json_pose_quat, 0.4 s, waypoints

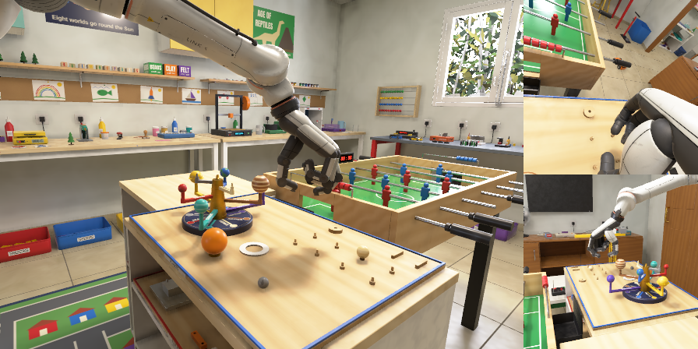R 783 -148 902, -11 9 -99, 82 -56 -14, 20, tips 24 38 154, 24 96 157, 8 62 105, -14 57 94, -30 56 85. Base. Camera 292 -677 1101, 56 80 -21, 82 -57 2
{"arm": {"position": [0.783, -0.148, 0.902], "rotation": [0.065, -0.883, -0.464, 0.030], "gripper": 0.020, "thumb": [0.024, 0.038, 0.154], "index": [0.024, 0.096, 0.157], "middle": [0.008, 0.062, 0.105], "ring": [-0.014, 0.057, 0.094], "little": [-0.030, 0.056, 0.085]}, "base": [0.000, 0.000, 0.000]}

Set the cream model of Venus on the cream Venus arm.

{"arm": {"position": [0.821, -0.289, 0.844], "rotation": [0.007, -0.897, -0.443, -0.002], "middle": [0.009, 0.062, 0.105], "ring": [-0.014, 0.058, 0.094], "little": [-0.030, 0.055, 0.084]}}
